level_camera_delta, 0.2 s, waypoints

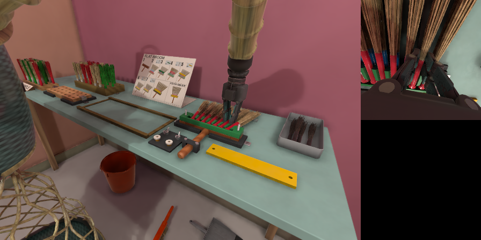R 213 302 623, 0 100 0, 75 0 -66, 16. Base. Camera 355, 1 45 89, 100 -2 0

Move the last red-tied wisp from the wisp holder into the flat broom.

R500500500500500500515 B500500500
